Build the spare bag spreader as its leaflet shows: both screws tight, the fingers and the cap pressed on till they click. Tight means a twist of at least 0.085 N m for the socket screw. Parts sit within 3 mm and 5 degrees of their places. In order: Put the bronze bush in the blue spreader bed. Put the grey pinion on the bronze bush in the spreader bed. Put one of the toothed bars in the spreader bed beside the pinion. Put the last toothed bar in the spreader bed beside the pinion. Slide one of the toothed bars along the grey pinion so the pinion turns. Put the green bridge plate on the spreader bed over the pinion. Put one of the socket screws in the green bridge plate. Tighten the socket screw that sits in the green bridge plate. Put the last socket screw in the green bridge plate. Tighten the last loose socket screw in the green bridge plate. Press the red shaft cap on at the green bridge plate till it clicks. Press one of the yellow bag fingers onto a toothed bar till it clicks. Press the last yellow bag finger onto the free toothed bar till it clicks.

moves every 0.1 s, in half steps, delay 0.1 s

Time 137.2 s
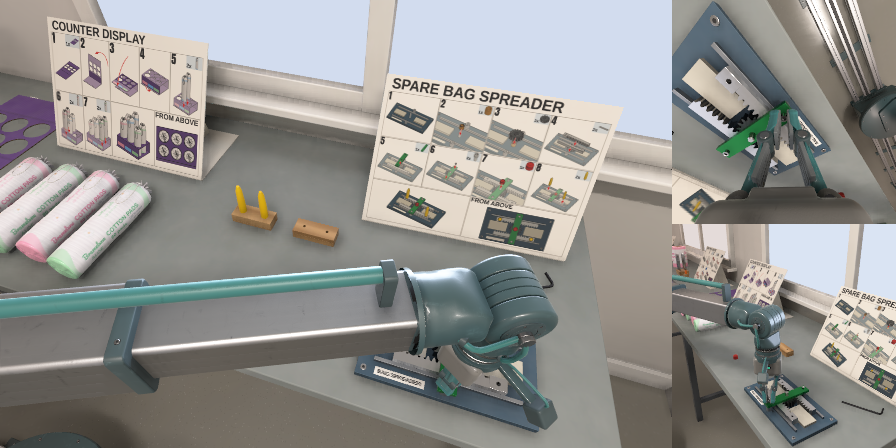C549 R546640299500600500411500455008e521583296

R500500500500648500500
R500500500500648500500
R500500500500648500500
R500500500500648500500
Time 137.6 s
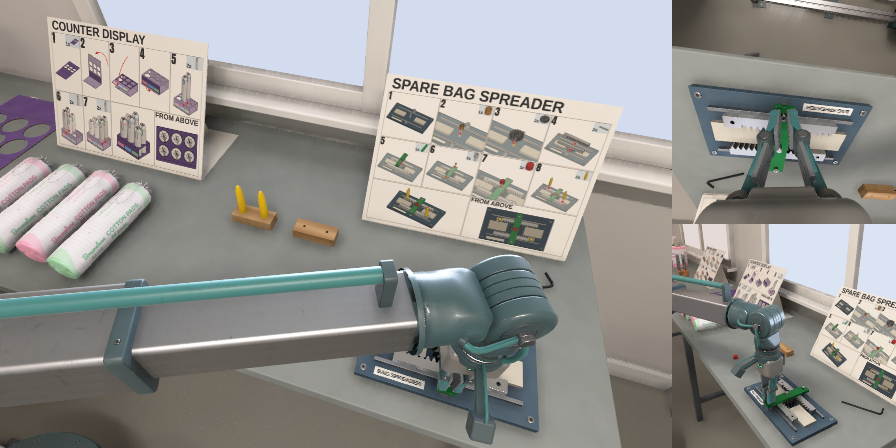C549 R546640299500600500405500533008e521583296

R500500500500648500500
R500500500500648500500
R500500500500648500500
R499500502500650500500
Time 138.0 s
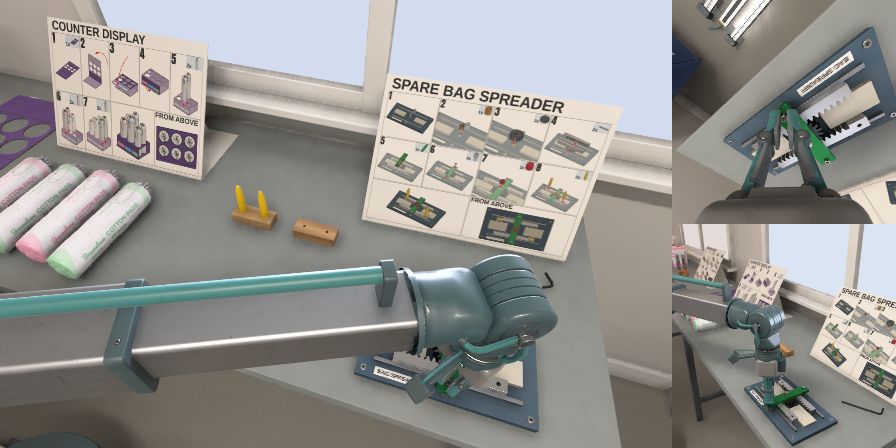C549 R546640299500600500458500591008e521583296

R499500502500650500500
R499500502500648500500
R499500502500648500500
R499500502500648500500
